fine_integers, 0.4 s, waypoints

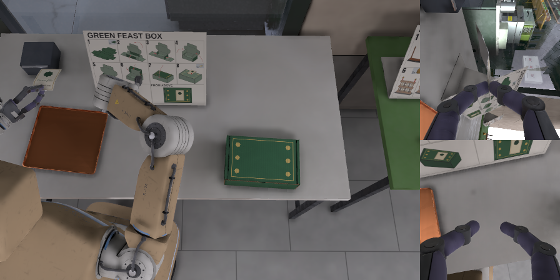R 457 -119 216, 17 -1 -99, -1 -100 0, 27, tips 0 -22 146, 0 21 147. L 494 274 157, 90 -41 -12, 15 2 99, 0, tips 0 6 146, 0 -7 147. Base. Camera 39 -433 1297, 33 7 -94, 22 -97 1
45743,-11874,21590,31239,-173,2711,2711,0,-2221,14618,0,2150,14675,49441,27398,15667,14400,10111,7872,0,0,559,14585,0,-653,14653,0,0,0

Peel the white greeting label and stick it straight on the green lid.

45681,-11792,21633,31308,-182,2735,2700,0,-2243,14646,0,2185,14685,46189,16146,15990,14585,9658,7364,0,0,-305,14195,0,647,14046,-5,66,0
